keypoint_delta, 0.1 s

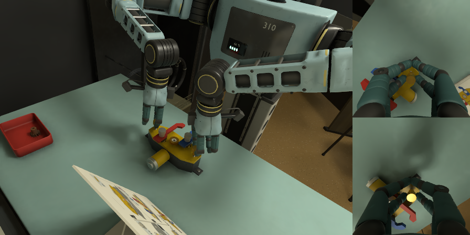R -28 440 527, -8 100 -1, -10 0 100, 0, tips 19 -8 129, 19 6 128, -19 16 131, -19 -15 131. L 126 439 428, 9 100 1, 10 0 -100, 0, tips 19 8 128, 19 -6 128, -19 -17 131, -19 15 131. Base. Camera 524, 7 62 78, 99 -12 0

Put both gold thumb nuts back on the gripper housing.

R500502499498499501498499501t500501500i500498499m500488496r500512495 L499501501t500499499i500502499m500510496r500489495 B500500500
